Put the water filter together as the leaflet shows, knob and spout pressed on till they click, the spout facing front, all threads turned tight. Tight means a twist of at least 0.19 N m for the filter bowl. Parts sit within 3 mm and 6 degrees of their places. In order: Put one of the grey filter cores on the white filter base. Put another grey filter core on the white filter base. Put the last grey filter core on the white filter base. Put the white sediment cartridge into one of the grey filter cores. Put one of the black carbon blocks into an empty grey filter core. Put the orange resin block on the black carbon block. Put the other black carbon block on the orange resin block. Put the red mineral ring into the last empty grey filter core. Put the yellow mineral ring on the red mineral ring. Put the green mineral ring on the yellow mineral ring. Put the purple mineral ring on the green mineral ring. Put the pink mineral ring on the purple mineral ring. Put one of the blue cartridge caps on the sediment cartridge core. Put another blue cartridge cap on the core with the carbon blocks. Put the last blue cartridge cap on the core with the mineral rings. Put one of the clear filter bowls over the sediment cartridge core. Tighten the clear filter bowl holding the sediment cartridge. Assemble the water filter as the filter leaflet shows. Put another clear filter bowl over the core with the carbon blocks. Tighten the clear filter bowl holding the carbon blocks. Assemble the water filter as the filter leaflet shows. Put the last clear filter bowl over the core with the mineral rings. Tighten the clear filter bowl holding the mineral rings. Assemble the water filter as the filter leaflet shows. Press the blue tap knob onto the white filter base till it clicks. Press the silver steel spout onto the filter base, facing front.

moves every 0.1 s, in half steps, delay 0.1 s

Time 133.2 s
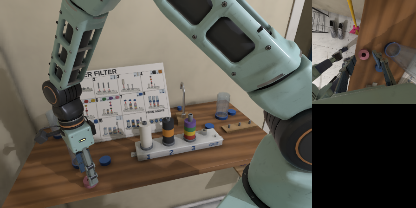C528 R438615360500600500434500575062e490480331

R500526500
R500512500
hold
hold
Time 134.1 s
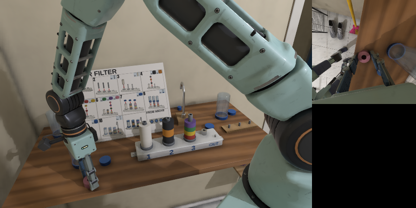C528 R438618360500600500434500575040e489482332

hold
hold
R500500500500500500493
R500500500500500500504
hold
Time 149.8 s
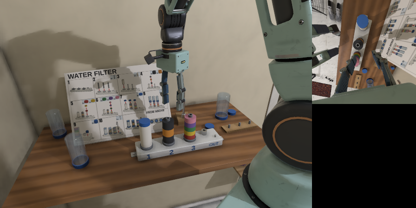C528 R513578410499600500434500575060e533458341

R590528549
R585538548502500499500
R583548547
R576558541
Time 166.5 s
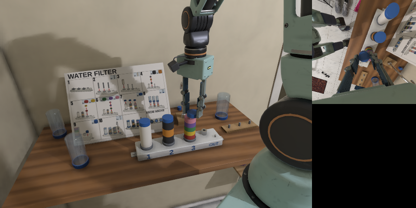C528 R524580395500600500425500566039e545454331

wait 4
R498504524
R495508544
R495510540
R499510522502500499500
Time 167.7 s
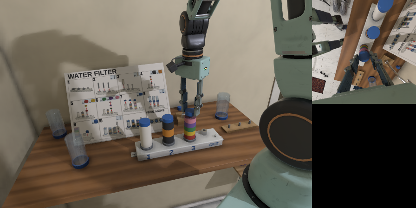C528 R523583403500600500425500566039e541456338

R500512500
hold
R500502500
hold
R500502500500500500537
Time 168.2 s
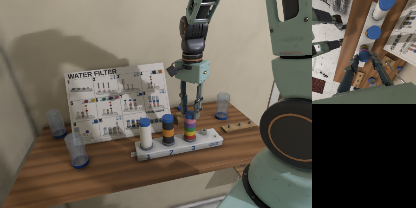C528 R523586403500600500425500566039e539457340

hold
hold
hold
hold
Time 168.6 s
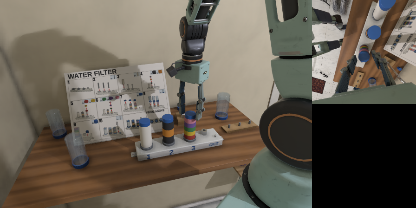C528 R523586403500600500425500566070e539457340

R500500500
hold
hold
R493482498
R482464496
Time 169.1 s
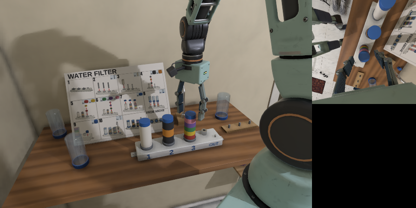C528 R523585403500600500425500566076e539456339

R452462490
R420468484
R402474482
R402478480
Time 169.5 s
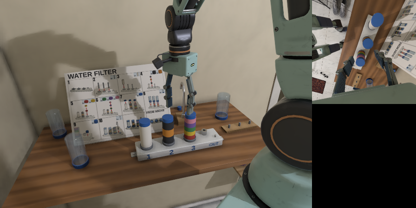C528 R508577400500600500425500566076e538456335

R402482480
R402486480
R400488481
R399490479
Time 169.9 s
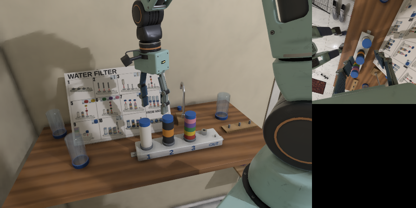C528 R486574395501600500425500566076e531457336

R402492480
R400494481
R400496481
R399500479e444526503
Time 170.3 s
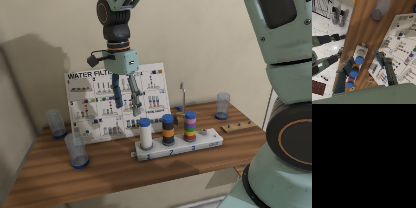C528 R467572391501600500425501566076e523460337

R402506480
R400510481
R402514480
R402518480
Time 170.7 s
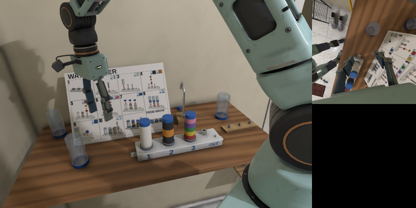C528 R445574387501600500425501566076e510467339

R407522482
R416526483
R438524488
R461516493
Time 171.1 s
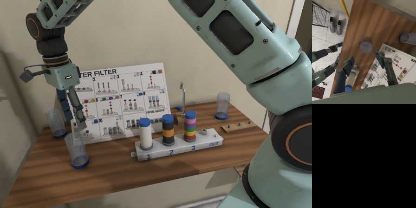C528 R425579383501600500425501566076e497477341

R482506498
R496502499
R500500500
hold
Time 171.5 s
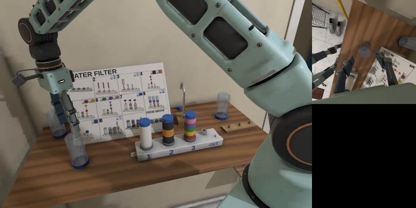C528 R422580382500600500425500566076e494481341

hold
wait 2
R499522503
R499546503
R498560501
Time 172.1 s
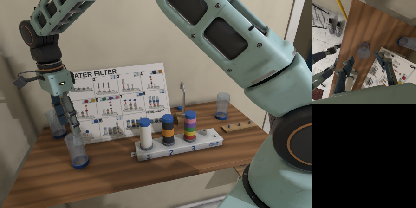C528 R422585383500600500425500566076e492482342

R498558501
R500544500
R500530500
R502514499
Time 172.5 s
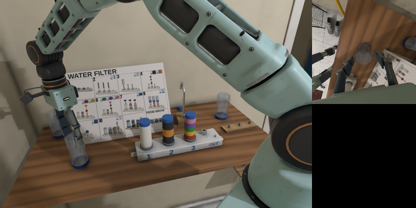C528 R421595383500600500425500566076e490486344

hold
R500500500
hold
R500500500500500500472
hold
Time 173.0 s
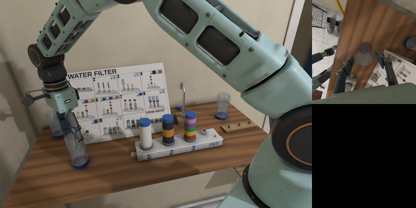C528 R422596383500600500425500566076e490486344

hold
hold
hold
hold
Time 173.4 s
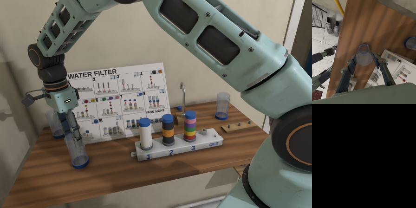C528 R422595383500600500425500566054e490486344

R498500501500500500492
hold
hold
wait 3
R504480501
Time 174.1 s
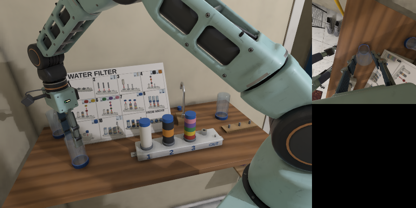C528 R422595383500600500425500566054e490486344

R513456502
R536436506500494500500e533458486
R559424511500486500500
R570422513499480498500
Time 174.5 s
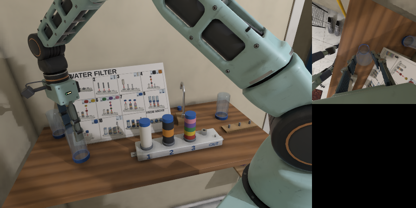C528 R425587384500600500424500565054e494481342

R577426515499478498500
R579432514499476498500
R580434516499474498500
R584436517499472498500
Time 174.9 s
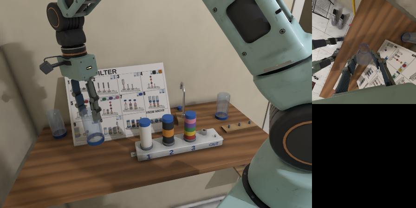C528 R444569387499600500413499549054e513466339

R586442516499472498500
R591450516499474498500
R595456517499476498500
R596470519499478498500
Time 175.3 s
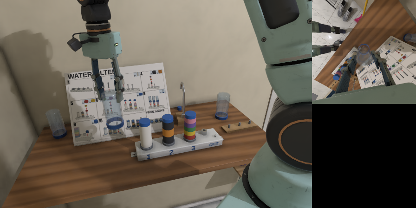C528 R460559390499600500405499533054e524460336

R591486518499482498500
R569500514499490498500
R541506509
R518506504
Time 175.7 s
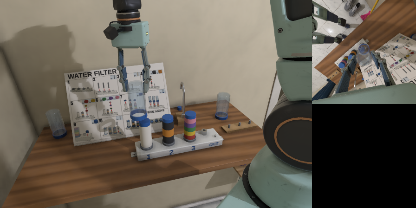C528 R480555394499600500402500520054e536455332

hold
hold
hold
hold
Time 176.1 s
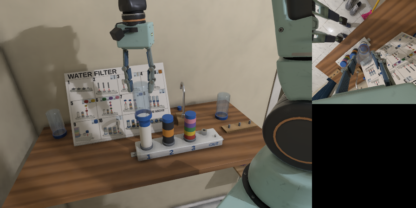C528 R481555394500600500402500520054e536455332

hold
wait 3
R502518499
R503538497
R502564499
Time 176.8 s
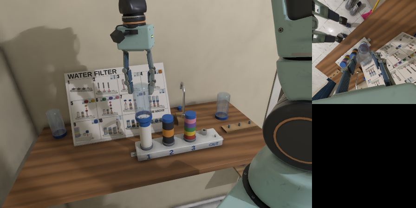C528 R482560394500600500402500520054e535456333

R500578500
R498586501
R500582500
R500562500
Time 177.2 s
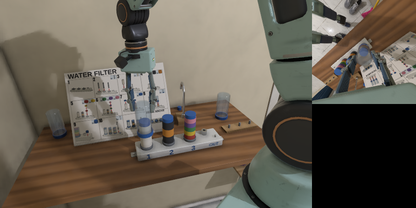C528 R482578394500600500402501520054e529459339

R500538500
R500516500
R502504499
hold
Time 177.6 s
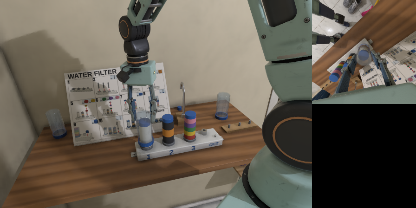C528 R482583394500600500402500520054e527460341

hold
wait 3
R500502500
R500504500
R500510500
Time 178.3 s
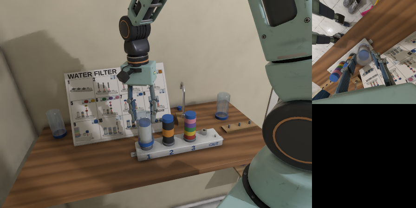C528 R482583394500600500402500520054e527460341

R500514500
R500514500e489504500
R500510500502506499500
R501504502502542499500
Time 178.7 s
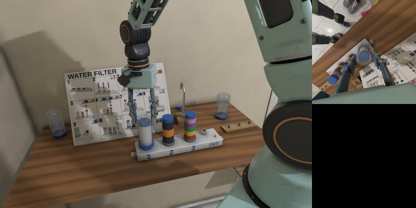C528 R482586393500600500402500521054e526461341

R501504502500580500500
R501504502500598500500
R500504500502602499500
R500504500502602499500
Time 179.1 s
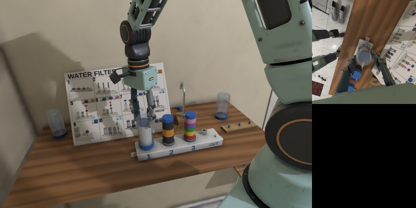C528 R482586393500600500437500577054e523461339

R501504502500602500500
R501504502500604500500e478504485
R500504500500604500500
R500504500500602500500
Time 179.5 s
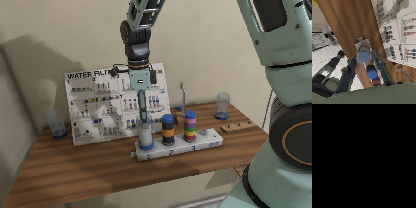C528 R482586394500600500509500600054e520461336

R500504500500602500500
R500504500499602498500
R500504500499602498500
R500504500500602500500
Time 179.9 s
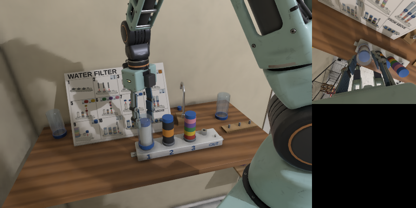C528 R482586394500600500575500566054e516462333

R500504500500602500500e474510482
R500504500500602500500
R498502501500602500500
R498502501500602500500
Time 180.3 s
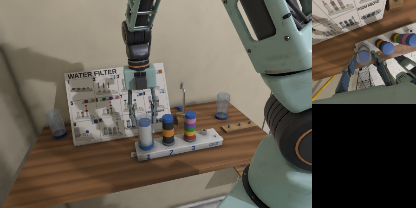C528 R482586394500600500600500506054e512464330

R498502501500604500500
R498502501500602500500
R498502501500600500500e465518479
R498502501500600500500
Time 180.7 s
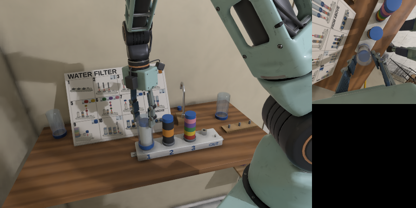C528 R482586394500600500569500427054e505467325

R498502501500602500500
R498502501500602500500
R498502501500602500500
R498502501500600500500e462530476
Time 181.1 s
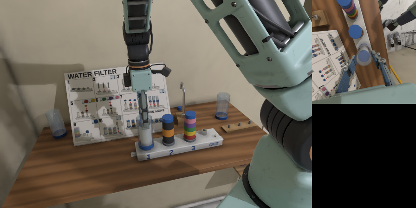C528 R482586394500600500509500400054e500470321

R498502501500594500500
R498502501500558500500
R498502501500520500500
hold
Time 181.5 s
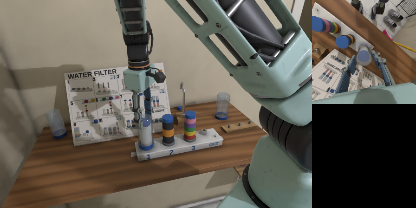C528 R482586394500600500456500410054e494475317

hold
R498502501500500500511
hold
hold
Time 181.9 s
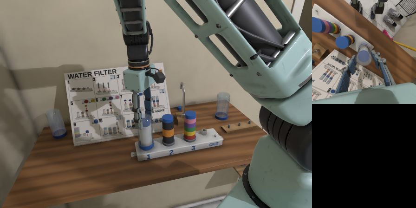C528 R482586394500600500455500411061e494475317

hold
hold
hold
R500500500500454500500
R500500500500410500500
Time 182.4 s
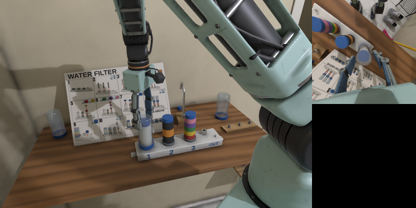C528 R482586394500600500459500409066e495474318

R502498499498394501500
R500500500500394500500
R500500500500394500500e529480522
R500500500500394500500
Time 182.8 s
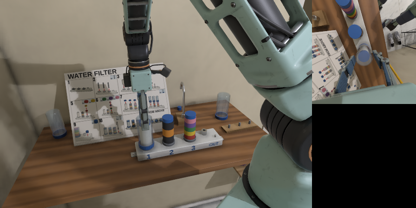C528 R482586394500600500527500404065e501469322

R500498500500394500500
R502498499500394500500
R500500500500394500500
R500500500500394500500
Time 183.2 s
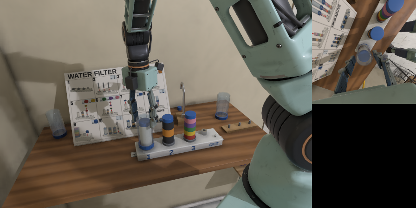C528 R482586394500600500588500453065e508465327

R501500502500394500500
R502500499498394501500e521494516
R500500500498394501500
R500498500500396500500
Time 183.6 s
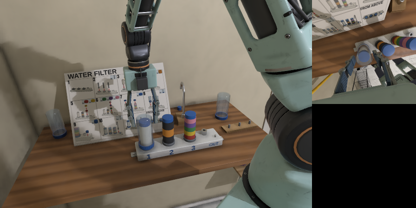C528 R482586394500600499591500541065e515463332

R500498500500394500500
R500500500500394500500
R500500500500394500500
R502500499500394500500
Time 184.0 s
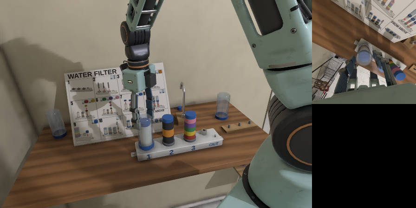C528 R482586394501600500534500594065e519462336

R500500500500394500500
R500500500500392500500e512498510
R500500500500394500500
R500500500500396500500
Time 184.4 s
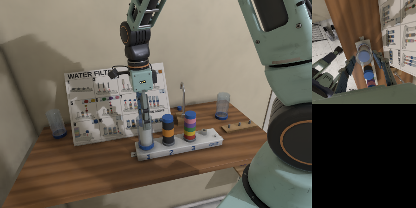C528 R482586394501600500456500590065e523461338

R500500500500394500500
R500500500498400501500
R500500500498438501500
R501500502500478500500
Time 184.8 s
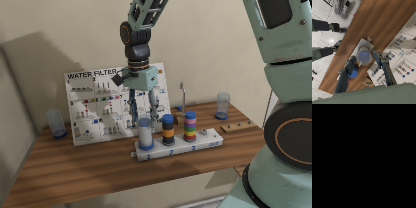C528 R482586394500600500407500536065e526461341

R500500500
hold
R500500500500502500483
hold
